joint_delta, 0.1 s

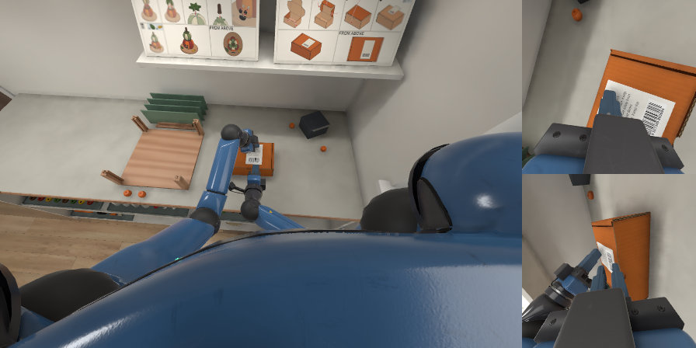R joints -48 -15 114 -62 -71 161, 450 -78 110, 88 -26 -39, -38 11 -92, 13. L joints -27 23 84 16 -78 -74, 583 -108 98, 30 -45 -84, -91 12 -39, 0. Torso joints 681. Base. Camera 89 -15 787, 44 -10 -89, -23 -97 0

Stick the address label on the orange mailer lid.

R502502499501500498500 L501500493500501499501 B500500500
